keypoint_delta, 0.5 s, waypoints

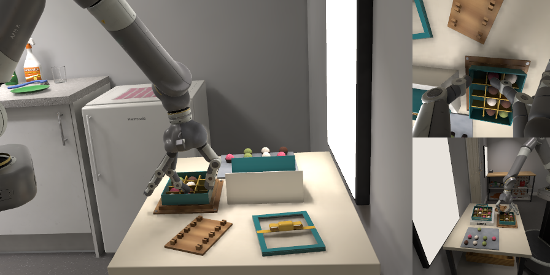R -65 451 1123, 13 99 -2, -98 13 11, 39, tips 0 -33 176, 30 124 157, 0 30 178, -30 122 159. Base. Camera 515, -2 28 96, 100 9 0

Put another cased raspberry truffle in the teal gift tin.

R496494500504500498495501499t500500500i500500500m500501500r500503497 B500500500
